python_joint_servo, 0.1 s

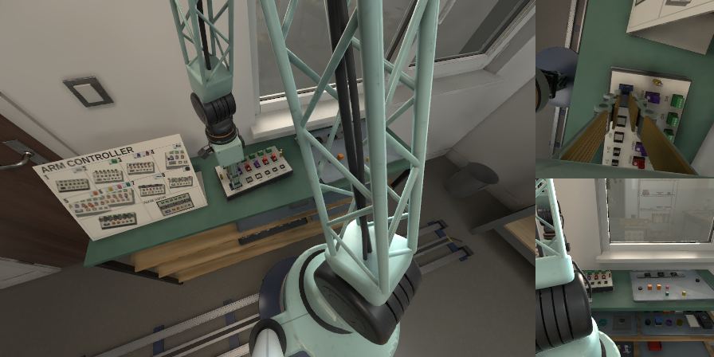R joints -22 25 138 0 17 -76, 485 185 895, -1 -1 -100, 99 14 -1, 17. Torso joints 76. Base. Camera 48 187 1495, 55 -18 -82, -31 -95 0
arm.servo_j([-0.388, 0.444, 2.413, -0.006, 0.295, -1.323])
arm.gripper.move(0.017)
torso.move(0.076)
base.move(0.000, 0.000, 0.000)

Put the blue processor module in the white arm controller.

arm.servo_j([-0.388, 0.459, 2.417, -0.008, 0.278, -1.321])
arm.gripper.move(0.008)
